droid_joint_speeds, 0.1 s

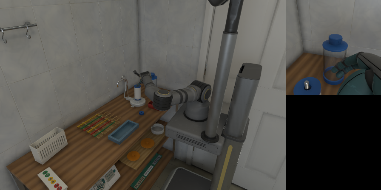R joints -72 84 -91 122 73 35 71, 513 -111 183, 66 -12 -74, -18 -98 1, 70, tips 13 -2 104, 17 81 105, 3 80 106. Torso joints 570. Base. Camera -166 954 783, 47 -74 -48, -85 -52 -2

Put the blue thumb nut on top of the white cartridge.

[-0.26, -0.08, -0.11, -0.02, -0.37, 0.63, -0.17, 0.18, -0.001, 0.039, 0.000, 0.000, -0.022, 0.000, 0.000, -0.022, 0.000, -0.003, 0.000, 0.000, 0.00]
